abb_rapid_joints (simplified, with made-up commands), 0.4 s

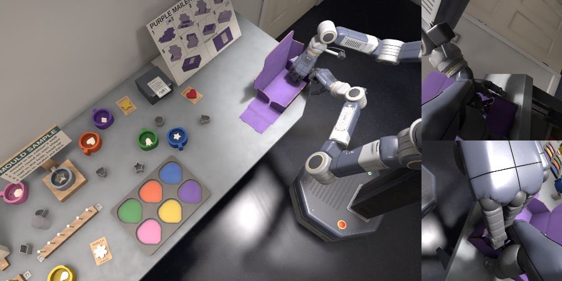R joints 22 44 -52 76 49 -87 -62, 519 -100 24, 13 -28 -95, 2 96 -28, 12, tips 15 37 124, 21 64 125, 4 64 125, -12 62 122, -27 61 109. L joints 25 38 -100 104 -19 -65 47, 454 -60 59, 51 5 -86, -69 61 -38, 52, tips 15 -2 125, 18 -95 125, 6 -44 74, -10 -40 66, -21 -39 60. Torso joints 572. Base. Camera 360 817 1183, 23 -33 -92, -81 -59 1
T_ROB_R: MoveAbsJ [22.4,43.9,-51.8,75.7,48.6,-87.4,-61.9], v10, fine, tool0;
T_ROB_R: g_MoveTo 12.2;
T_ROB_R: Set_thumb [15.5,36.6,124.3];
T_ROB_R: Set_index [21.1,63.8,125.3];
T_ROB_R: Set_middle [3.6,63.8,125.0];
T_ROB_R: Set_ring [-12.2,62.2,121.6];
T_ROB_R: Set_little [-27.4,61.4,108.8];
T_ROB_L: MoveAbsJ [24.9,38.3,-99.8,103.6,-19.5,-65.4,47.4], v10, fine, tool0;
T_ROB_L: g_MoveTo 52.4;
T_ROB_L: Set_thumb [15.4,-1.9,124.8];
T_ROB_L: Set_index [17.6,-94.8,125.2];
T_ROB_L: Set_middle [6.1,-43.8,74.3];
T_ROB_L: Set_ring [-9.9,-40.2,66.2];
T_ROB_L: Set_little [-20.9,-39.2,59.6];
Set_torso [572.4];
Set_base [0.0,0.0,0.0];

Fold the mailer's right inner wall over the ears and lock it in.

T_ROB_R: MoveAbsJ [22.5,43.9,-51.8,75.8,48.6,-87.5,-61.8], v10, fine, tool0;
T_ROB_R: g_MoveTo 27.3;
T_ROB_R: Set_thumb [15.5,26.6,124.3];
T_ROB_R: Set_index [21.1,68.0,125.3];
T_ROB_R: Set_middle [3.6,68.2,125.0];
T_ROB_R: Set_ring [-12.2,69.2,121.6];
T_ROB_R: Set_little [-27.4,70.4,108.9];
T_ROB_L: MoveAbsJ [20.3,39.9,-94.6,105.7,-12.8,-72.9,43.0], v60, fine, tool0;
T_ROB_L: g_MoveTo 34.9;
T_ROB_L: Set_thumb [15.4,-1.8,124.8];
T_ROB_L: Set_index [21.2,-61.1,123.3];
T_ROB_L: Set_middle [6.9,-43.8,74.5];
T_ROB_L: Set_ring [-9.2,-40.3,66.3];
T_ROB_L: Set_little [-20.6,-39.3,59.7];
Set_base [0.0,0.1,0.0];
